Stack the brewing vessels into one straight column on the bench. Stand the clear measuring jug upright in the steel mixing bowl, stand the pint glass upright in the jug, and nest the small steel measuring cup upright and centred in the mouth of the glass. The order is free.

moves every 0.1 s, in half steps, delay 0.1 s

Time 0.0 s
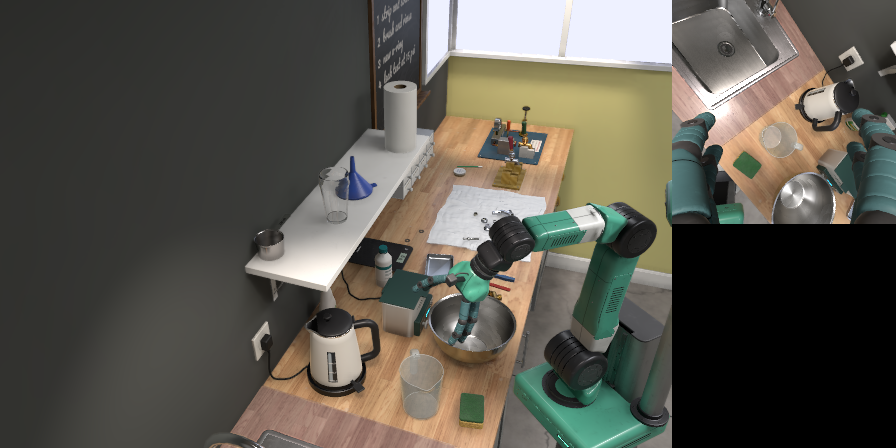C534 R543733502444583506455464581126t518426647i518574647m482574647r482426647e648696522

hold
R500506503499504499500
R500514506496510499500
R502524510491518498500
R502532513487526497500
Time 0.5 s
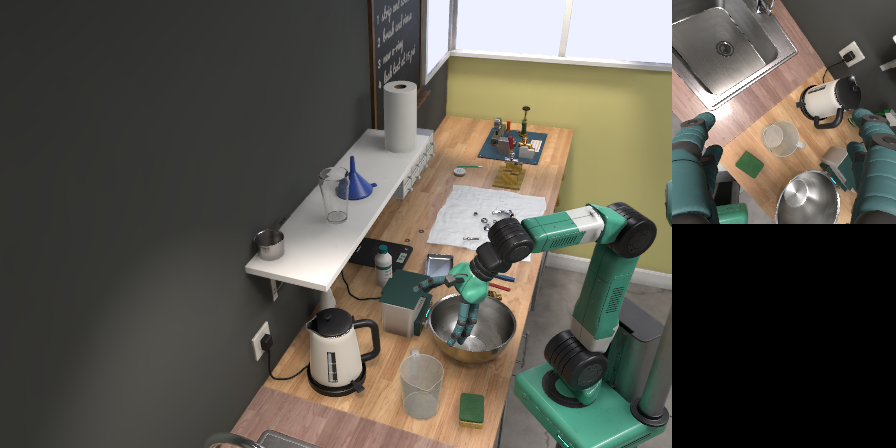C534 R543735503445583507458466584126t518426647i518574647m482574647r482426647e648696522

R501540517484532497500
R503544518483534495500
R503546521483536495500
R504546520483538495500
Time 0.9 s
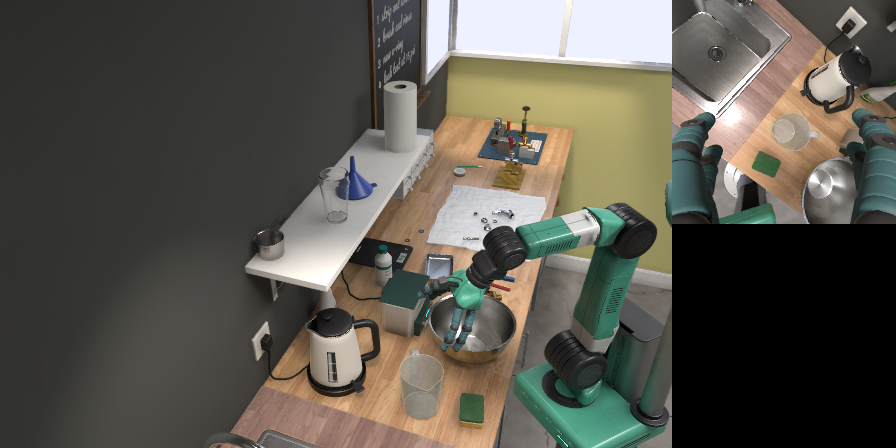C534 R544743506450586509477477595126t518426647i518574647m482574647r482426647e648696522

R503548518483538495500
R503548518484538497500
R501548520484536497500
R501546520484536497500
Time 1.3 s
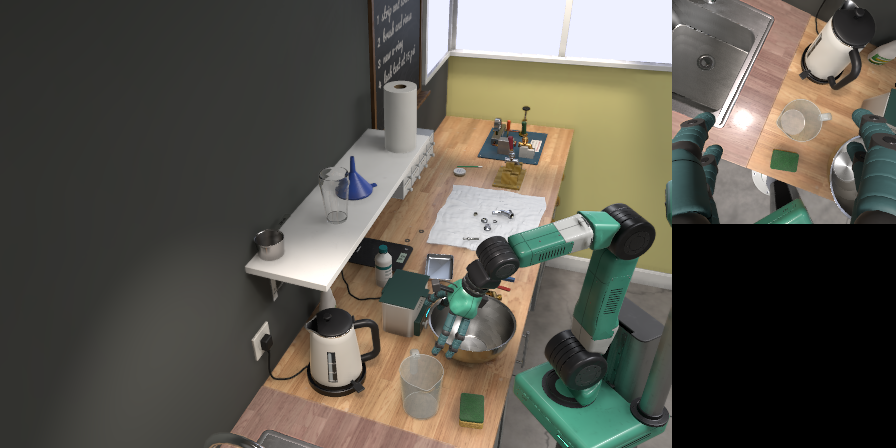C534 R545753510455588512503489599126t518426647i518574647m482574647r482426647e647696521

R504546520484538497500
R503546518486538498500
R503546518486538498500
R501546520486538498500
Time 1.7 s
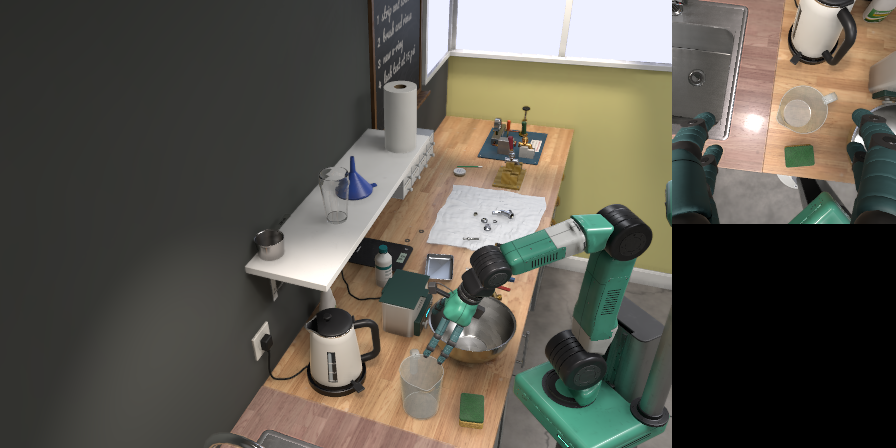C534 R545763514460591513529499596126t518426647i518574647m482574647r482426647e645696519

R503548521486538498500
R501550520486538498500
R498558520486538498500
R494568522487538497500
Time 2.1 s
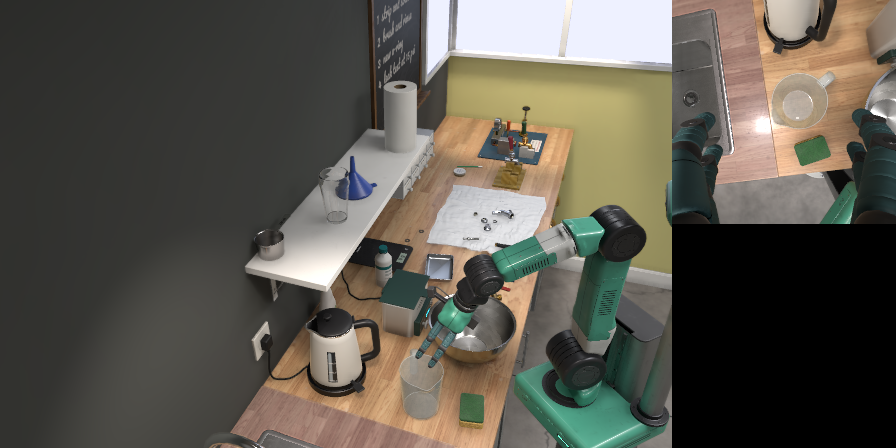C534 R546773518465593514554508583126t518426647i518574647m482574647r482426647e641695518

R490580523489534498500
R486586522491528498500
R484574518494518500500
R487554512497508500500
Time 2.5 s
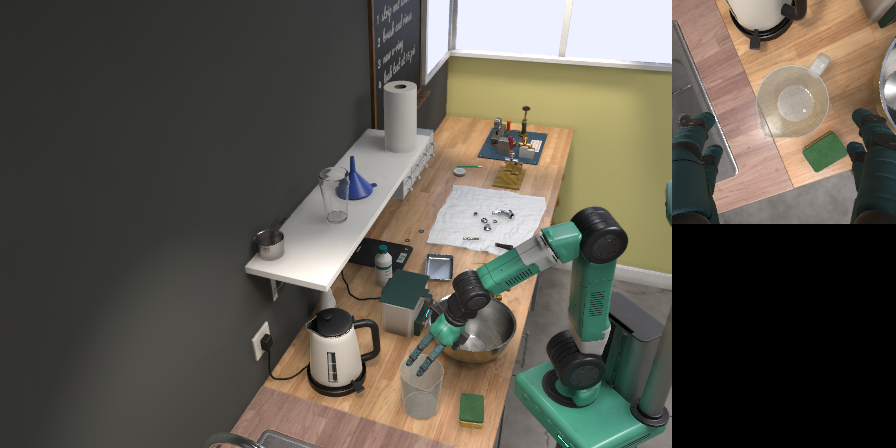C534 R544789523470594514572513568126t518426647i518574647m482574647r482426647e631695517

R492532506
hold
hold
R500500500
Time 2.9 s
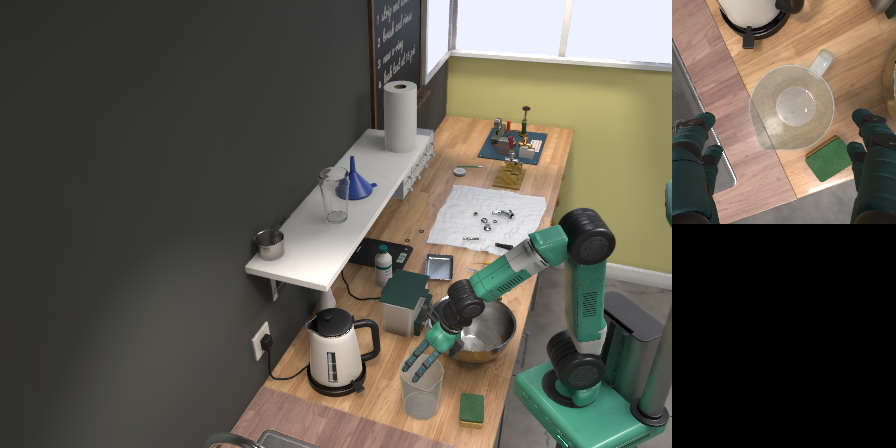C534 R542795524470594514573514567126t518426647i518574647m482574647r482426647e625696517

R500500500
R499504501500502500500
R496518504
R492538509
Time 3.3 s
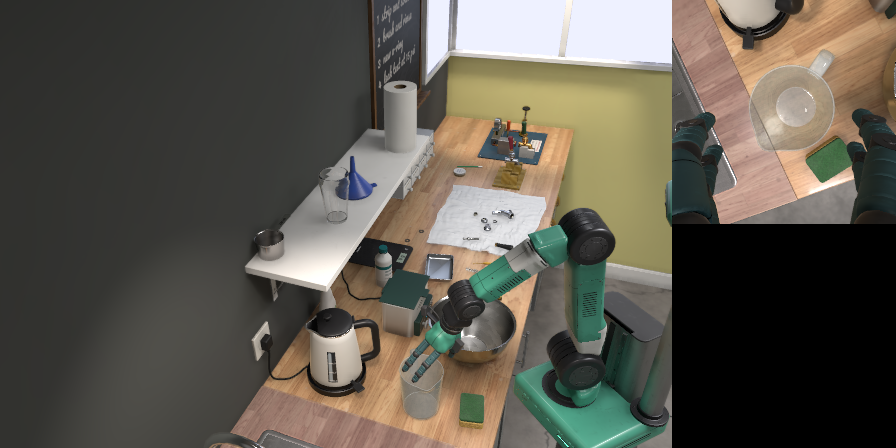C534 R542796524470594514574514566126t518426647i518574647m482574647r482426647e625696517

R488556513
R487564515
R487560515
R489552512
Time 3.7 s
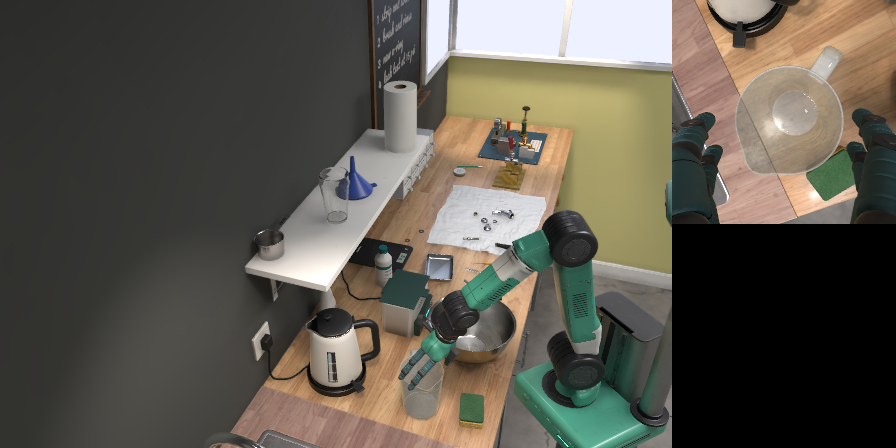C534 R539807527470594514574514566126t518426647i518574647m482574647r482426647e616697518

R491542510
R495532509
R496516504
hold
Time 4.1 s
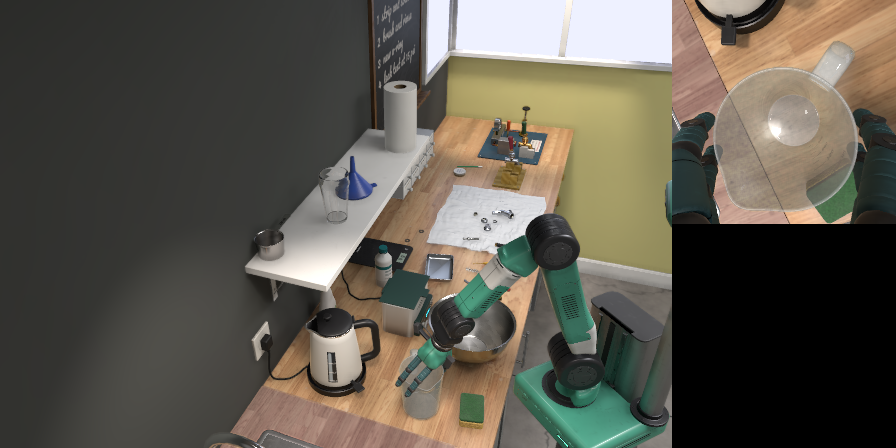C534 R538815529470594514574514566126t518426647i518574647m482574647r482426647e607699518

R500500500
Rt500507500i500493500m500493500r500507500
Rt500512500i500488500m500488500r500512500
Rt500511500i500489500m500489500r500511500
Ri500493500m500493500r500507500
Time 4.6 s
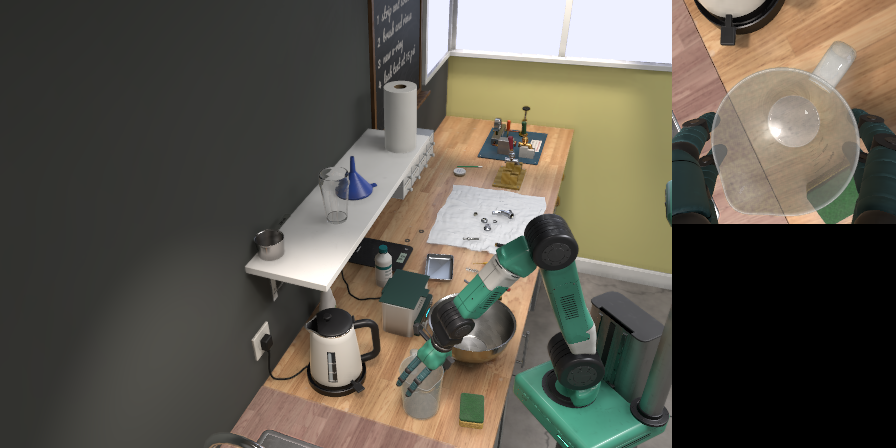C534 R538815529470594514574514566117t518433647i518566647m482566647r482434647e607699518

Rt500500502i500496502m500494502r500503502
Rt500506503i500488503m500486503r500510503
Rt500512503i500483503m500481503r500516503
Rm500482503r500515502
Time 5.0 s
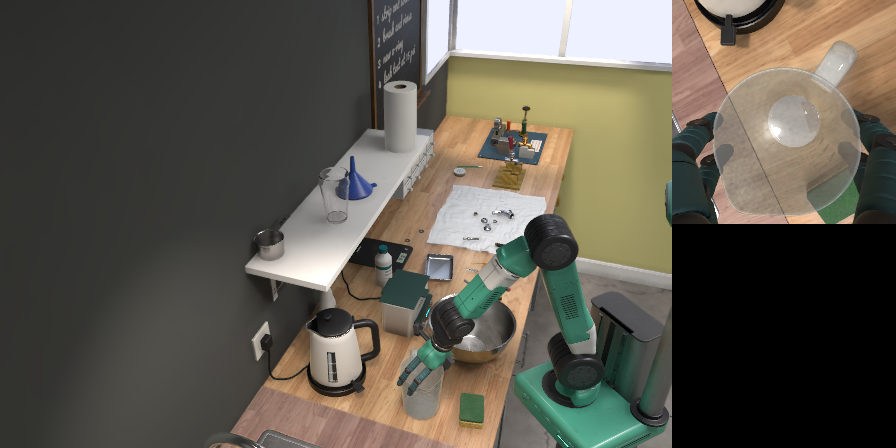C534 R538815529470594514574514566112t518434647i518562648m482563647r482439648e607699518

hold
Rr500513502
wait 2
R500488500
R500470500
R500442500
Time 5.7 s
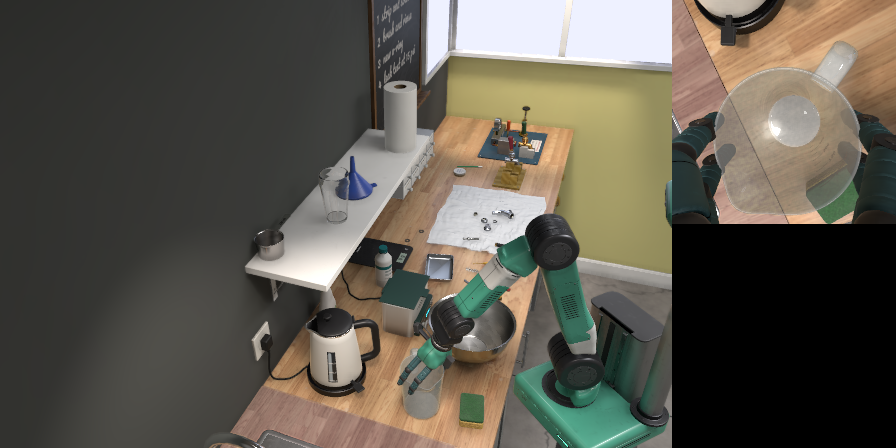C534 R538814529470594514574513566111t518435647i518562648m482563648r482440648e607699518

R501420499
R500402500
R500392500
R504392511
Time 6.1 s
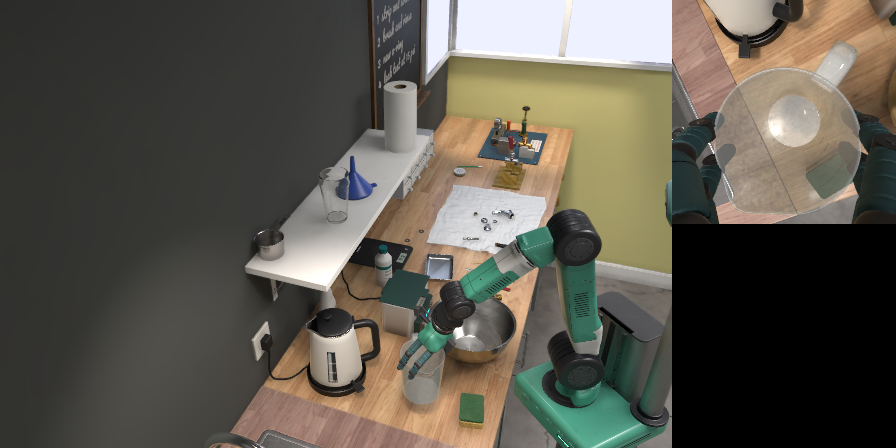C534 R538797529470594514574514566111t518435647i518562648m482563648r482440648e618697518

R509394526
R519416554500498500500
R529446579500496500500
R538474595500496500500
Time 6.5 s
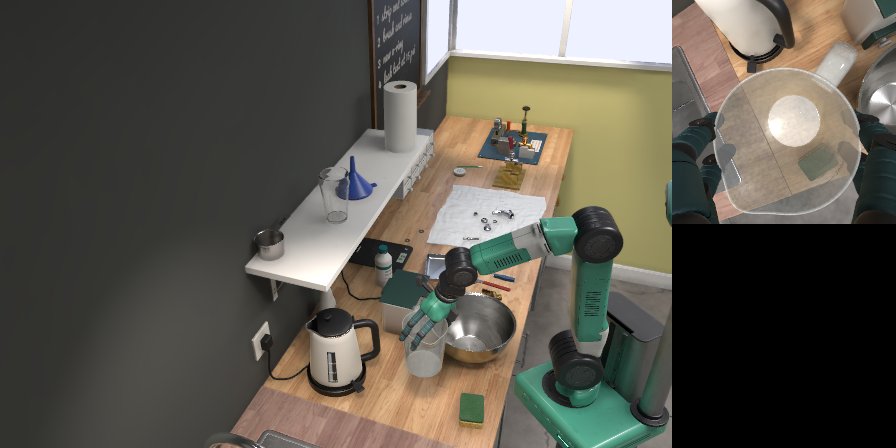C534 R540778536469594514573514567111t518435647i518562648m482563648r482440648e630695518

R546488602503496500500
R557498596503494500500
R566500588
R580500579501496499500
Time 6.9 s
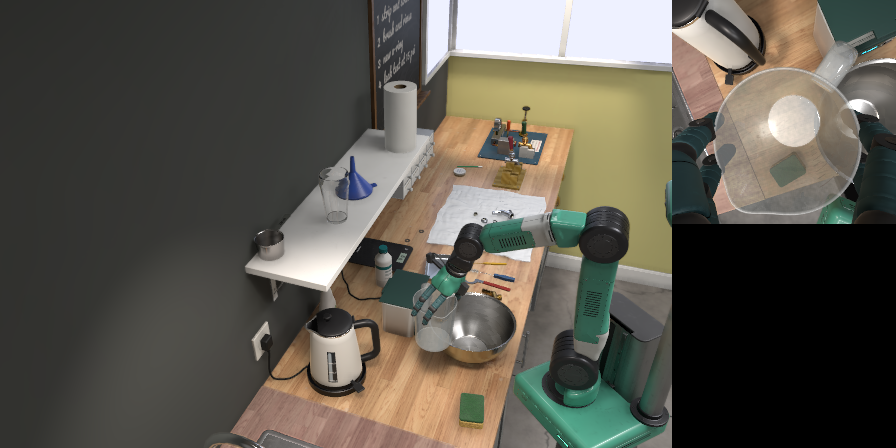C534 R551776556469594513570514570111t518435647i518562648m482563648r482440648e635695517

R587500571501496499500
R593502564501496499500
R597506559501496499500
R587520550501496499500
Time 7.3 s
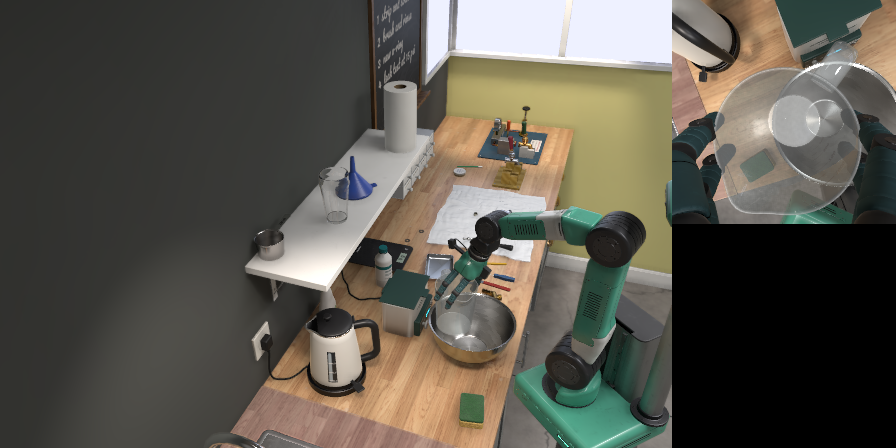C534 R568776571468594512569514571111t518435647i518562648m482563648r482440648e639695513

R571538541
R546548527501498499500
R523544513
R509530502
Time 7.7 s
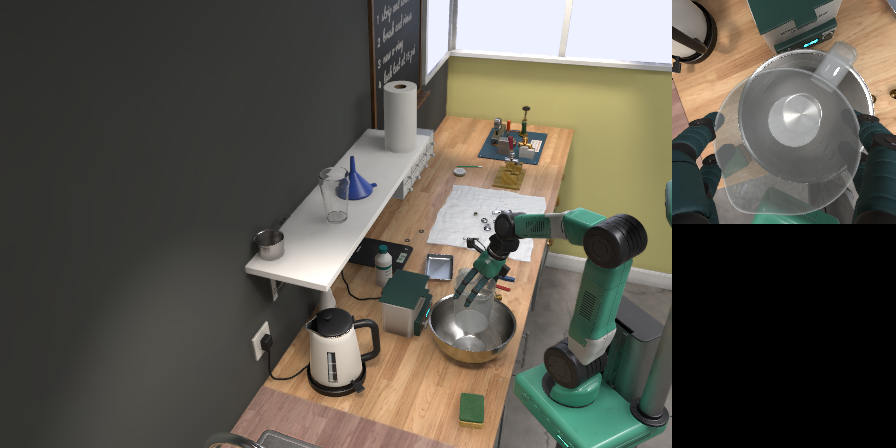C534 R581783578468594511567514573111t518435647i518562648m482563648r482440648e638695511

hold
R500502500
hold
hold
R500514500
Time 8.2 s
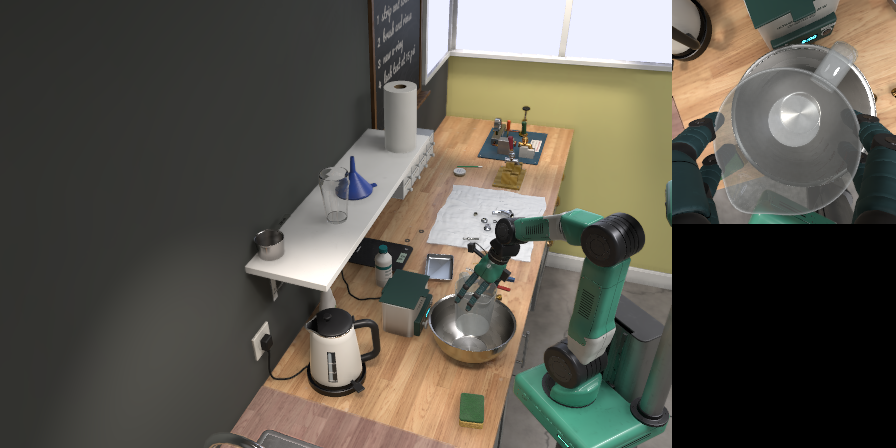C534 R582786578468594511567514573111t518435647i518562648m482563648r482440648e638695512

R501534501
R500556503
R502570504
R501578501m500481503r500511502
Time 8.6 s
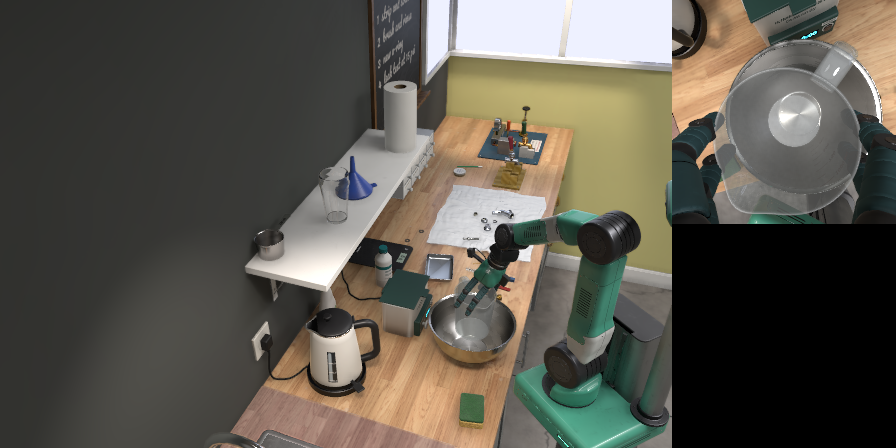C534 R582792578468594512567514573111t518435647i518562648m482563648r482440648e636695516

R501578501
R501564501
R501548501
R500536500
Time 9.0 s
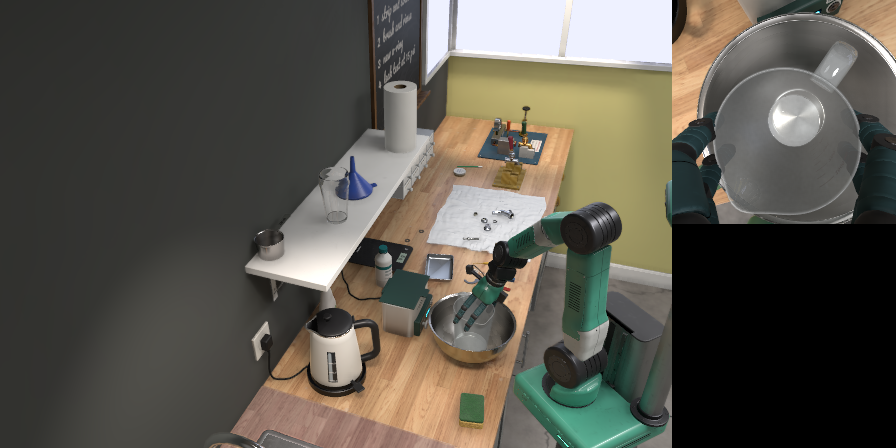C534 R582808579469594511567514573111t519435647i518562648m482563648r482440648e630696526

R499526499
R500514500
hold
hold
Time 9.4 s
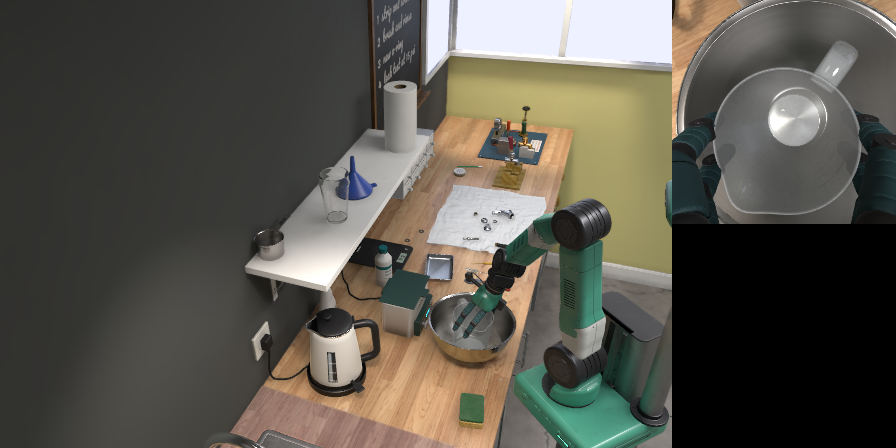C534 R582814579469594512567513573111t518435647i518562648m482563648r482440648e627696530

hold
R499502501t500510503i500485503m500483503r500511502
Rt500505501i500493501m500493501r500505501
Rt500499500i500501500m500501500r500499500
Rt500498500i500503500m500503500r500498500
Rt500496500i500504500m500504500r500496500
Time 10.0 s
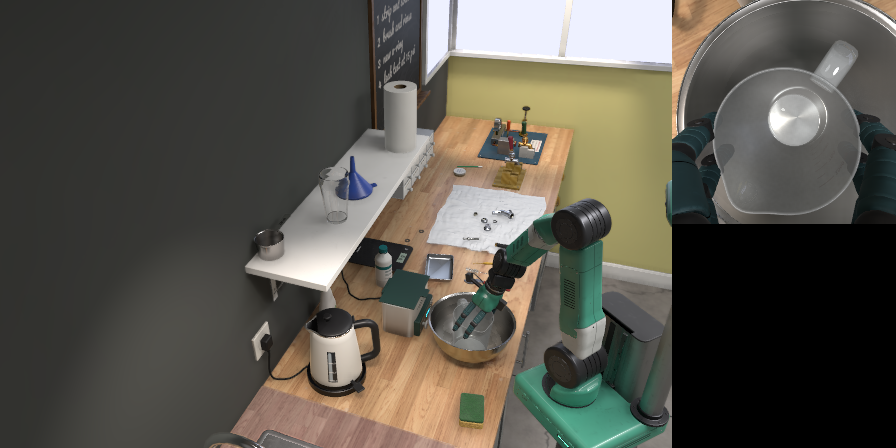C534 R582814579468594512567513573118t518431647i518565647m482566648r482437648e627696530

R500500500t500493500i500509500m500507500r500490500
Ri500509499m500507499r500489499
Rt500498499i500505499
Rr500498500
Rt500501500
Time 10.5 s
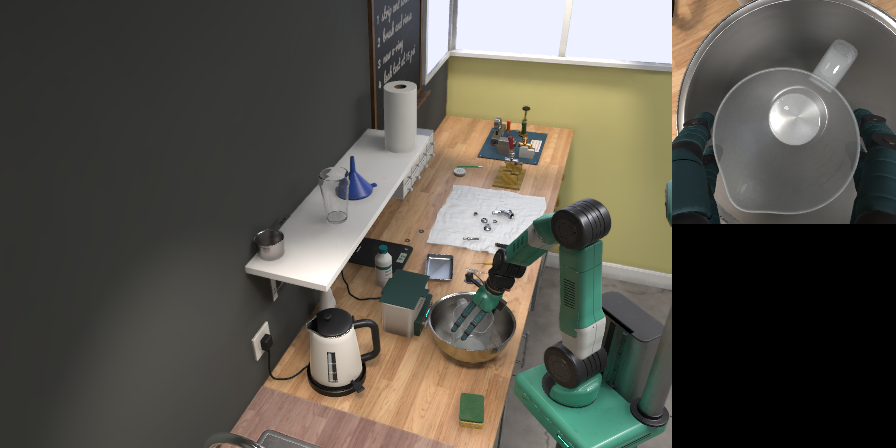C534 R582814579468594512567513573126t519425647i518574647m482573647r482426647e627696530

Rm500501500r500501500
hold
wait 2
R500492500e500492500
R500480500e500480500
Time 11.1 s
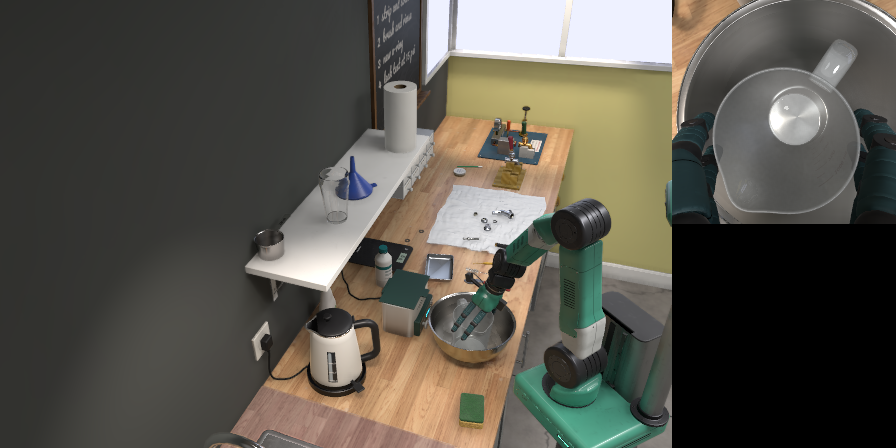C534 R582814579469594512567513573126t519426647i518574646m482574647r482426647e627696530

R500466500e499466501
R500456500e500456500
R500446500e502452494
R500444500e505452491
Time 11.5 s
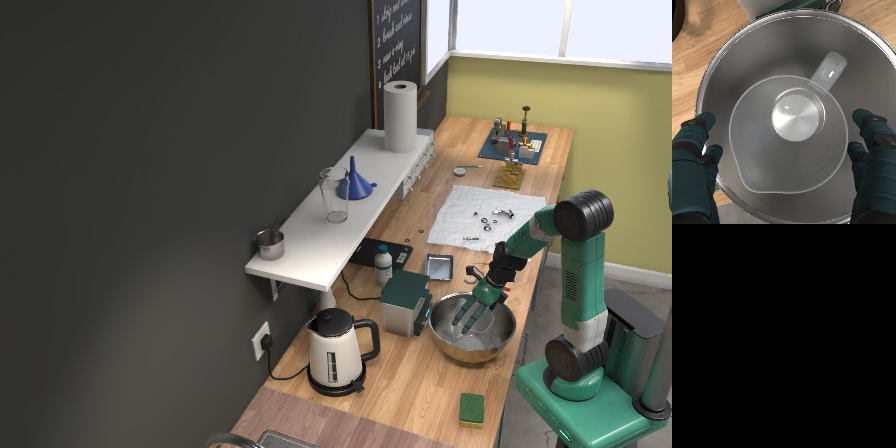C534 R582806579468594512567513573126t519426647i518574646m482574647r482426647e627690530

R500446500e504454493
R500456500e499456501
R499456501e499454501
R500456500e500456500
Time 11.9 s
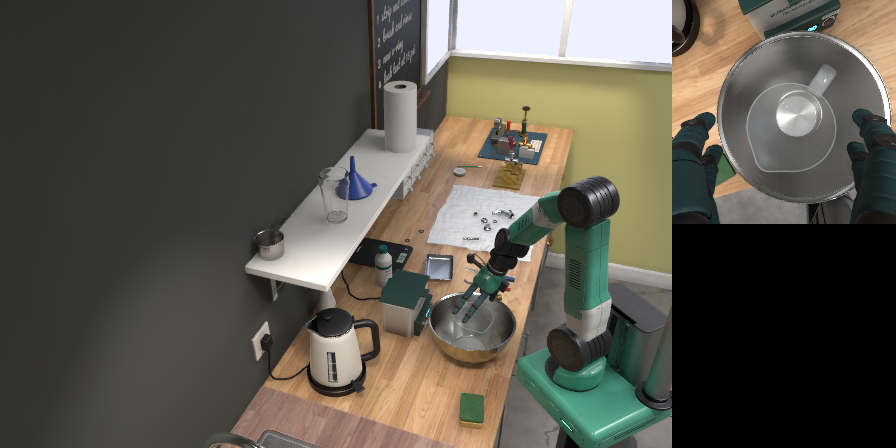C534 R582795579469594512567513573126t519426647i518574646m482574647r482426647e628681529

R500458500e500458500
R500458500e500458500
R500458500e499456501
R500454500e500454500
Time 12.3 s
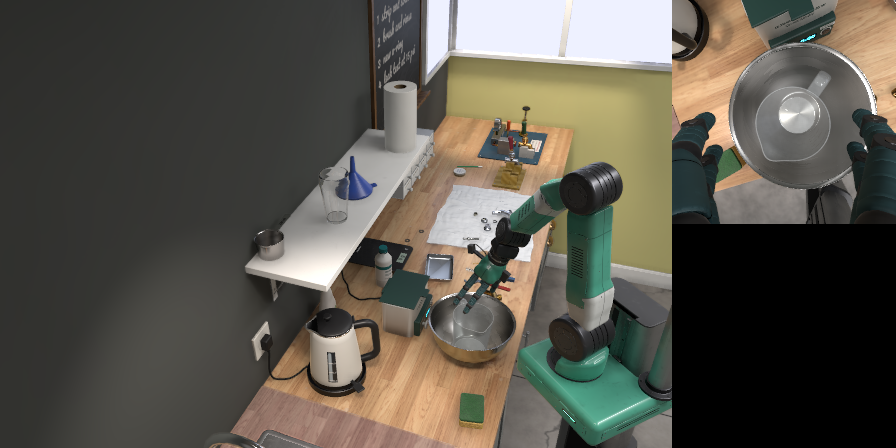C534 R582786579469594512567514573126t519426647i518574646m482574647r482426647e628672529

R500456500e499456501
R500456500e500456500
R500458500e499456501
R500460500e497456503
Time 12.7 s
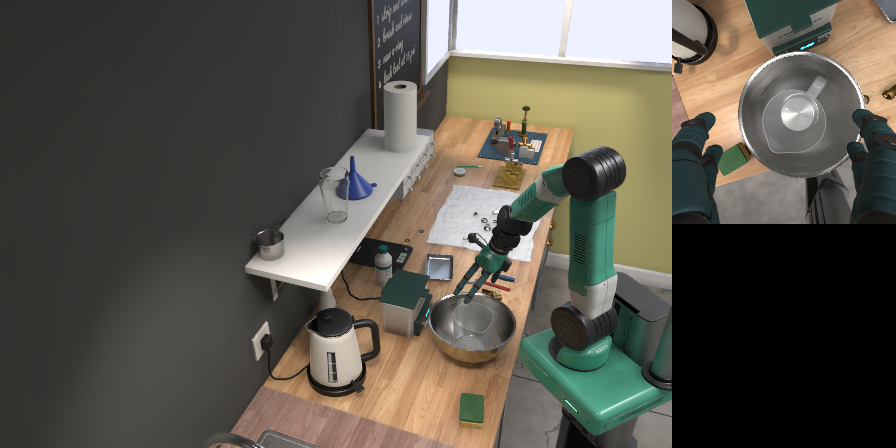C534 R582777579469594512567513573126t519426647i518574646m482574647r482426647e628663529

R500466500e494458510
R500480500e494470510
R500492500
hold
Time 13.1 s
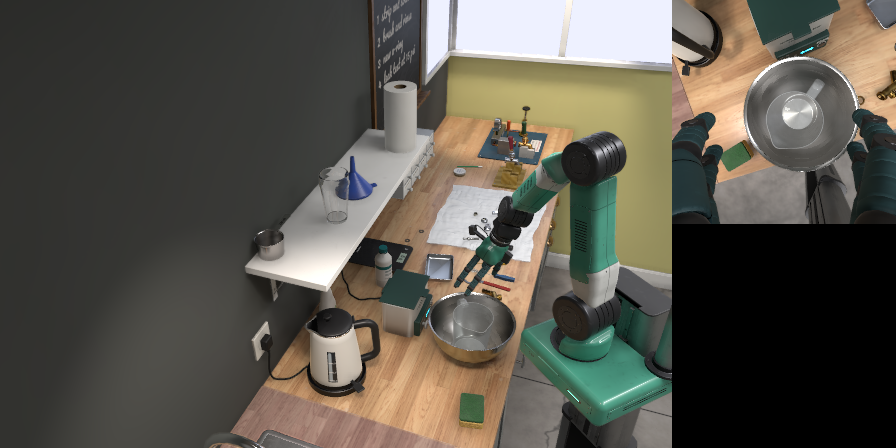C534 R582772579469594512567514573126t519426647i518574646m482574647r482426647e627654530

hold
hold
hold
R487484502501498501500t500508500i500491500m500492500r500508500
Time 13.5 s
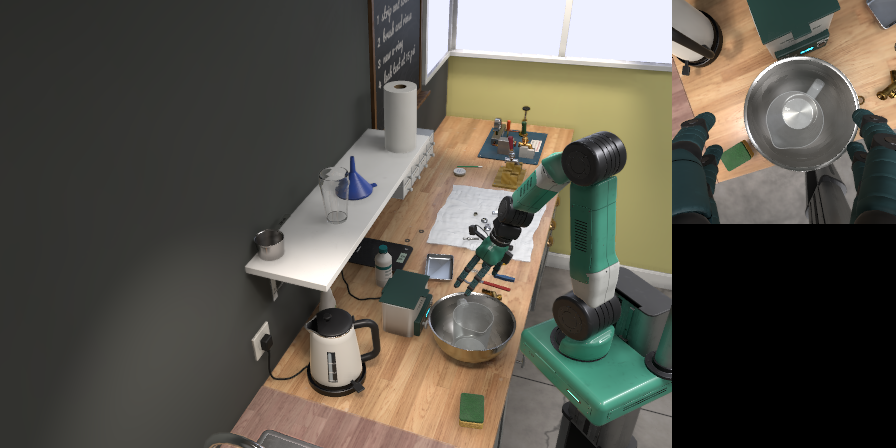C534 R582772579469594512567513573126t519426647i518574646m482574647r482426647e627654530

R475468504502496504500t500505501i500495502m500496501r500504501
R458448508505496507500t500506502i500490503m500490503r500510503
R447434512508494509500t500502499i500496499m500497499r500503499
R437422514509492511500i500499498m500499498r500501498
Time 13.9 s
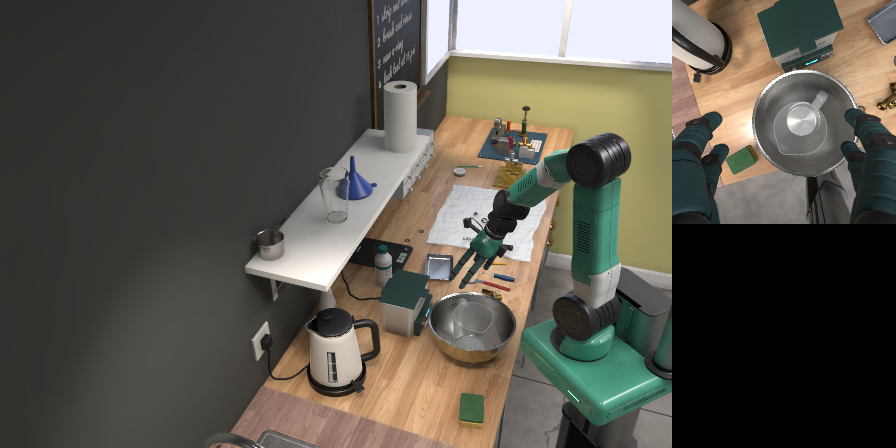C534 R576764580465593513565514575116t519433648i518565649m482566649r482434649e628654527

R433414513509492511500t500501499i500501498m500501498r500499498
R431412514509492511500t500502500
R430412516509492511500t500505502i500491502m500492502r500508502
R430414516511494512500t500502500i500499500m500498500r500502500
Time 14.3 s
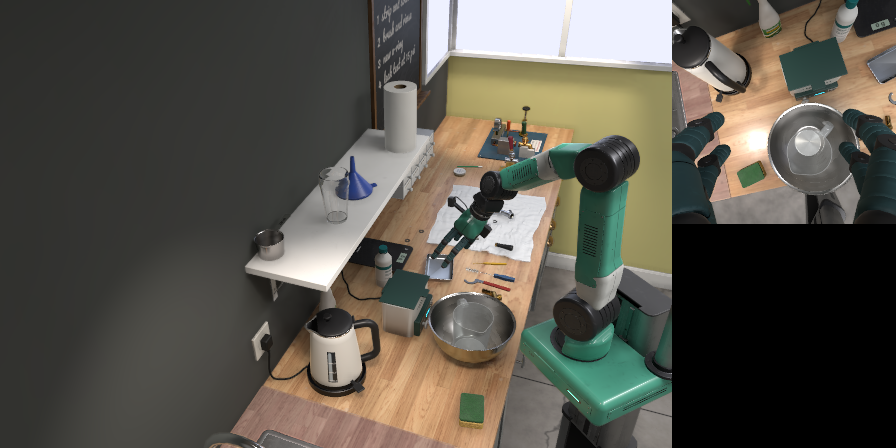C534 R560745584457589517559513580110t518437647i518563647m482564647r482436647e630653522

R429412514511494512500t500504500i500493501m500494501r500507501
R430414513511492512500t500498499i500502499m500503499r500497499
R431414514511492512500t500503501i500494501m500494501r500506501
R430414516512492511500t500498499i500504499m500503499r500497499
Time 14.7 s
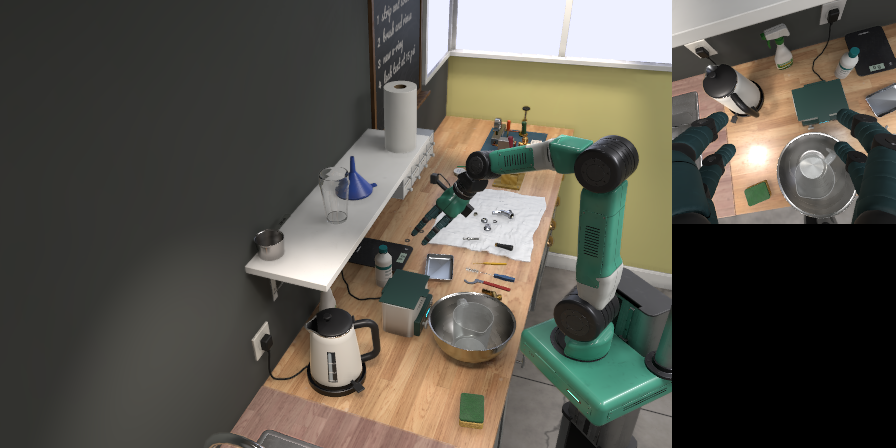C534 R547729586450584521555511583105t518438647i518559647m482561648r482439648e630653522

R430414516512494511500
R429414514512494511500m500504499
R429414514512494511500
R430416516512494511500
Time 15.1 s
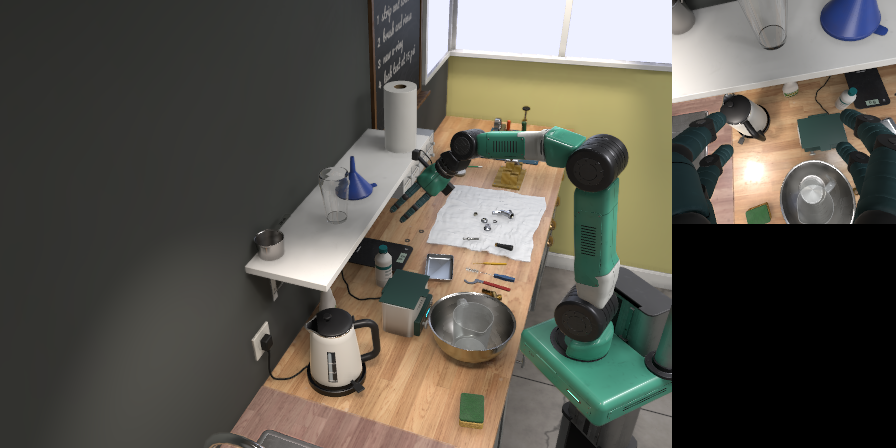C534 R533711589444579526550508586109t518437646i518562647m482563647r482438647e626654524

R427418519512494511500
R423424523512494508500
R417432528512496508500
R411442534509496508500
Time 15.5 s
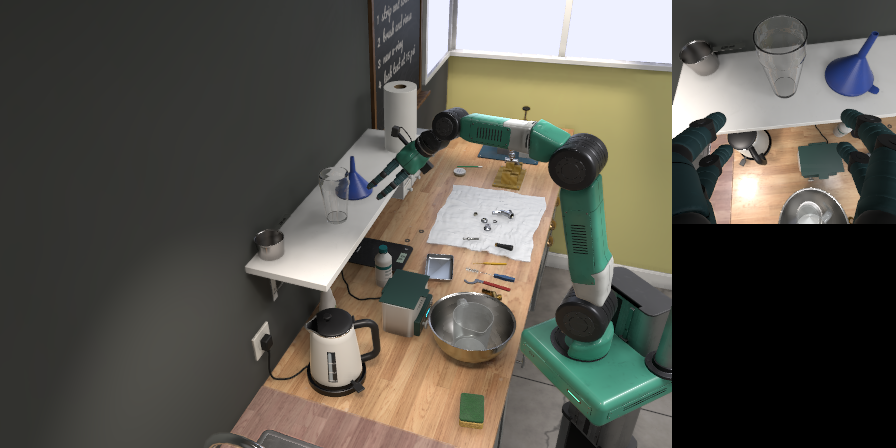C534 R517694594438573530546503589110t518437646i518563647m482563647r482437647e618655530

R410452538507496507500
R415466542
R422478540504500504500
R440488532503500503500
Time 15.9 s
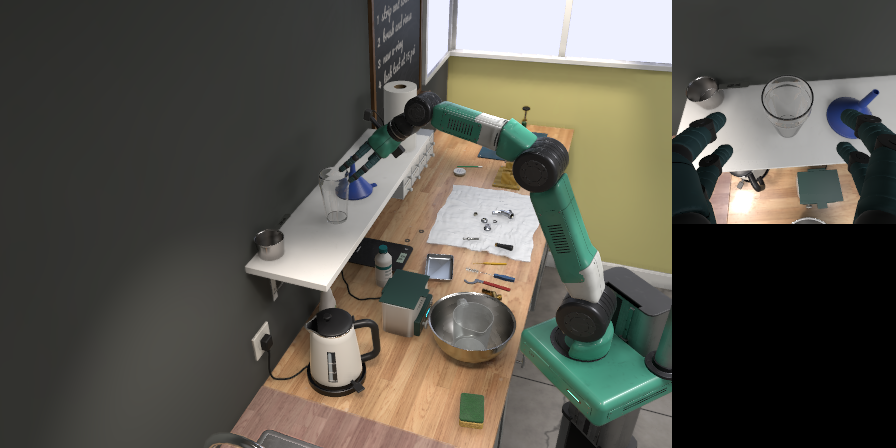C534 R500685602436570531545501590110t518437646i518563647m482563647r482437647e602661540

R459494522
R481496513
hold
hold
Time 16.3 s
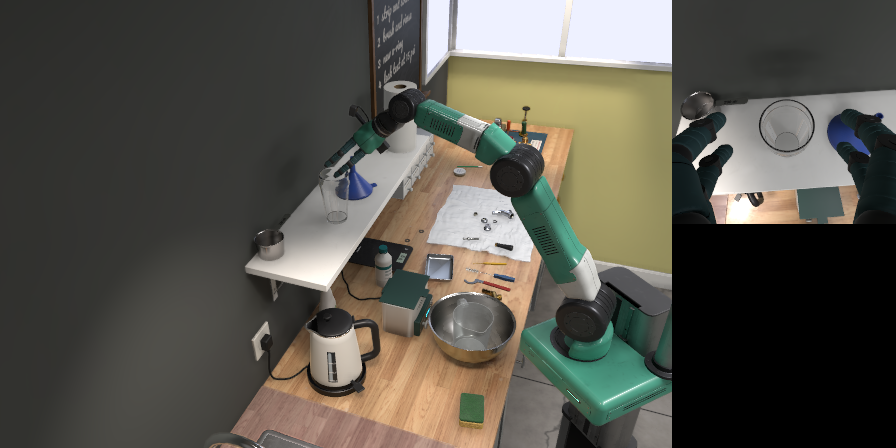C534 R492684606435569532545500590110t518437646i518563647m482563647r482437647e592668546

hold
hold
R492510506t500507500i500495500m500496500r500505500
R482520511
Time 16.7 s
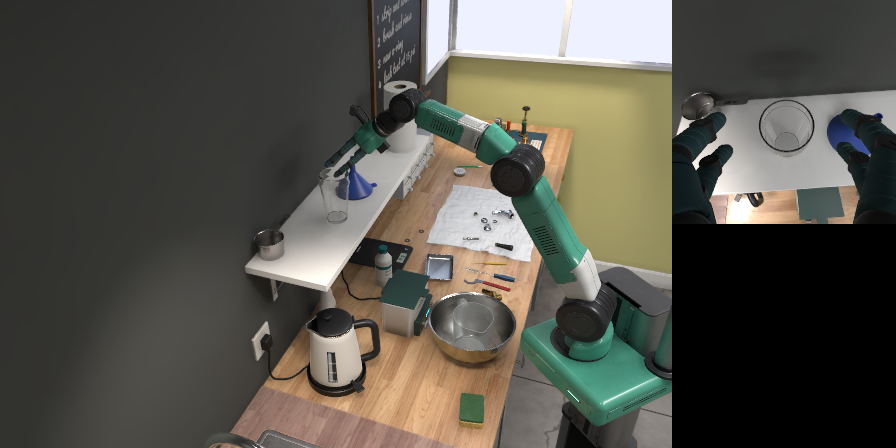C534 R492685606435569532545500590107t518439646i518562647m482562647r482439647e592668546

R473532516t500506500i500495500m500496500r500505500
R467536519t500502500i500497500m500496500r500503500
R467536519
R471530517501500501500t500500501i500494501m500495501r500506501
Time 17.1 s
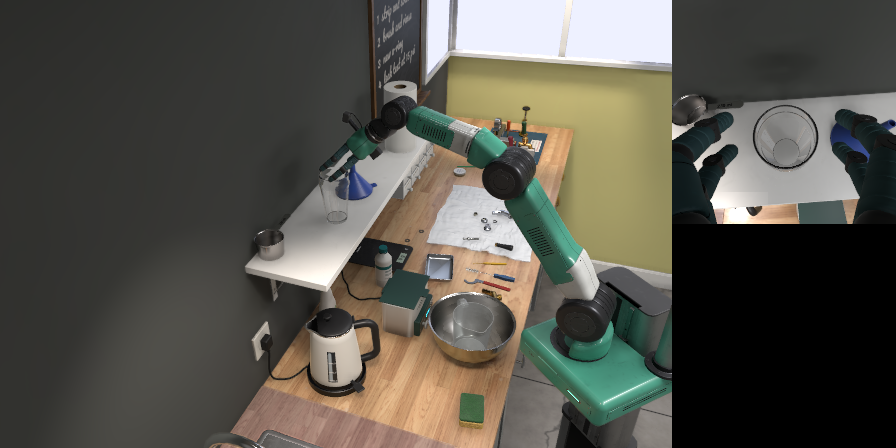C534 R487691609435569532545500590096t518444646i518557647m482558647r482443647e588671549

R478524513t500509501i500482501m500484501r500518501
R484518510t500501500i500495500m500496500r500505500
R492510503t500498499i500506499m500504499r500494499
Ri500510499m500508499r500490499
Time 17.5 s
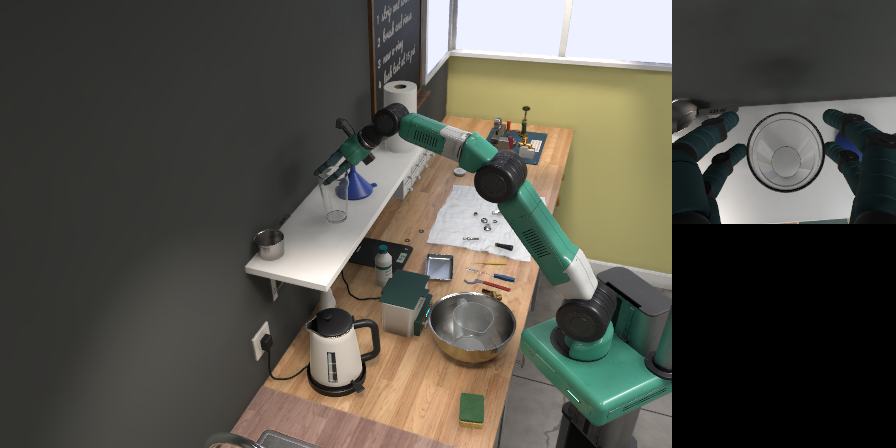C534 R482695612435568533545500590087t518446647i518549647m482551647r482450647e584674551

Rm500505499r500494499
hold
hold
R495500503t500505500i500497500m500497500r500503500
